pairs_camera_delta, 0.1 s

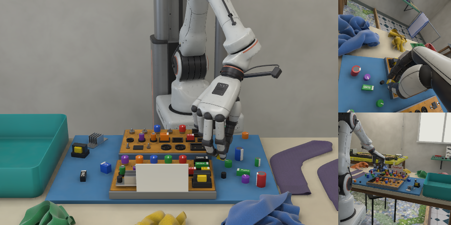R 142 100 1346, 1 93 36, -58 30 -75, 7, tips 21 51 176, 33 80 178, 9 81 177, -14 58 83, -30 58 75. Base. Camera 684, -1 -93 -37

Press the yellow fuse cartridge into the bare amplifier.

position x=-11 y=-18 z=+44 rotation rx=+0.4 ry=-8.4 rz=-3.7 grip=-7 thumb thumb_x=+2 thumb_y=+18 thumb_z=-6 index index_x=-2 index_y=-9 index_z=-3 middle middle_x=-1 middle_y=-7 middle_z=-3 ring ring_x=-1 ring_y=+1 ring_z=-3 little little_x=+0 little_y=+1 little_z=-3 | base forward=+0 left=+0 turn_left=+0.0
